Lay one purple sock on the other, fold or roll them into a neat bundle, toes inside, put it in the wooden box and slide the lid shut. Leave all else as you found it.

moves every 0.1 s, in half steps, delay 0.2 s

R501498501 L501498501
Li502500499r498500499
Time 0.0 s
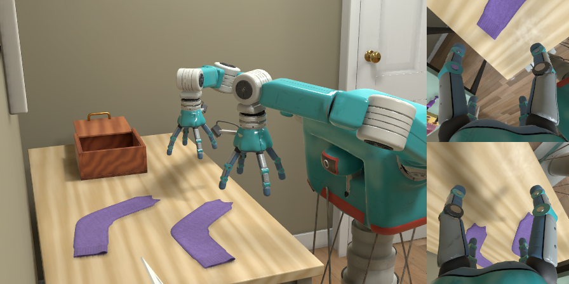C518 R481639674500600500535500406126t500427623i572500623m500572623r428500623e507598740 L520620557499600500465500594126t500573623i573500623m500427623r427500623e582579521

Li508500496r492500496
R503496500 L503496500i514500492r486500492
Li519500488r481500488
Li516500489r484500489
Li511500492r489500492
Li506500495r494500495
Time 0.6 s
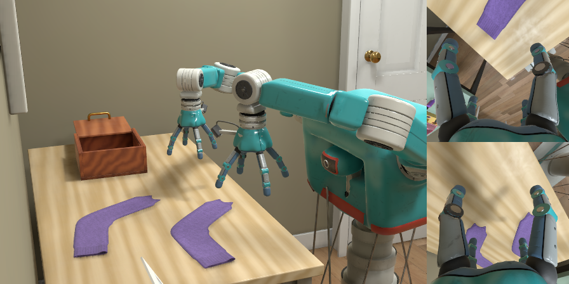C518 R481639674500600500535500406126t500427623i572500623m500572623r428500623e507598740 L520620556499600500465500594126t500573623i584500617m500427623r416500617e582579520

Li502500498r498500498
Li502500499r498500499
Ri502500499r498500499 Li501500500r499500500
Ri509500496r491500496 Li501500500r499500500
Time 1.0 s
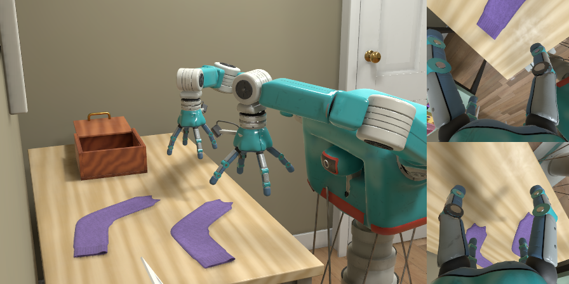C518 R481639674500600500535500406126t500427623i572500623m500572623r428500623e507598740 L520620556499600500465500594126t500573623i595500609m500427623r405500609e583579520

Ri512500494r488500494
Ri520500488r480500488
hold
Ri512500491r488500491
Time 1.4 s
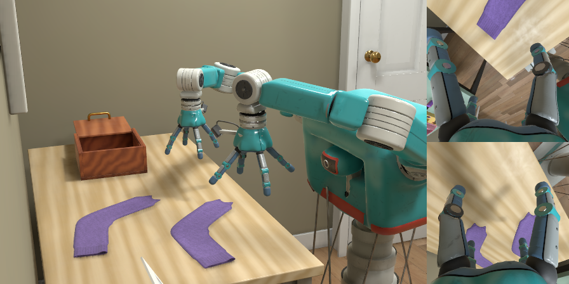C518 R481639674500600500535500406126t500427623i584500618m500572623r416500618e507598740 L520620556499600500465500594126t500573623i596500609m500427623r404500609e583579520

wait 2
Ri502500498r498500498
R501490501 L501492501e497504497
R501476501e494508497 L503476500e493506496
R503460500499500501500i503500497r497500497e492510494 L503458500499500501500e490500495
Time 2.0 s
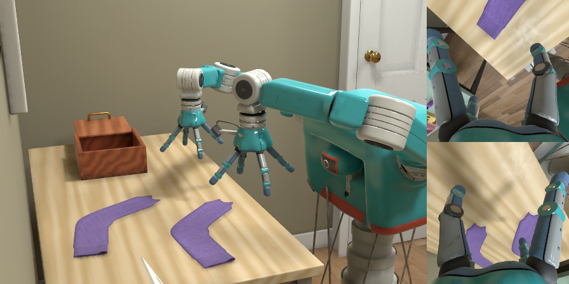C518 R481638674500600500535500406126t500427623i594500610m500572623r406500610e507597740 L520620556499600500465500594126t500573623i596500609m500427623r404500609e582579520

R503448500e493498493 L501448501e490490498
R501444501e496484490 L503444503e490480501
R501448501i502500498r498500498e496480490 L503448500e493478501
R501454499e498480489 L500454500e494478503
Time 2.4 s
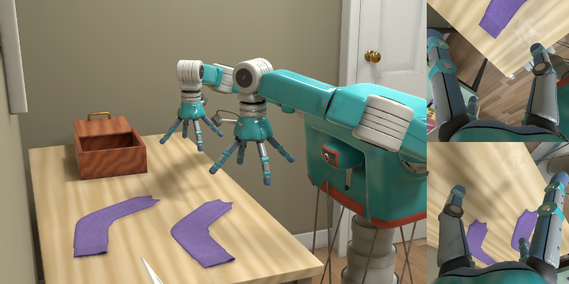C518 R481631674500600499535500407126t500427623i594500610m500572623r406500610e506598739 L520613557499600500465500594126t500573623i596500609m500427623r404500609e581578520

R500464500e496486490 L500464500e493482501
R500478500e499496493 L500478500e493492498
Re497504494 Le496500498
R503500500
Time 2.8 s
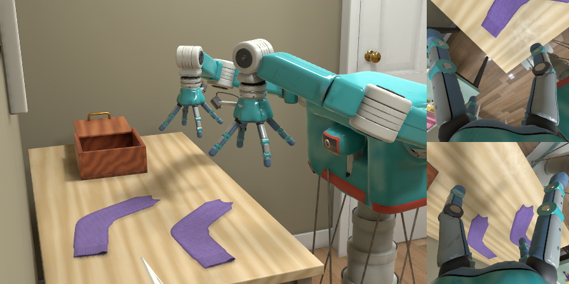C518 R481621674500600500535500406126t500427623i594500611m500572623r406500611e506594737 L520603556499600500465500594126t500573623i596500609m500427623r404500609e579573520

hold
Rr498500498 L503494500
Ri502500498
B501500495
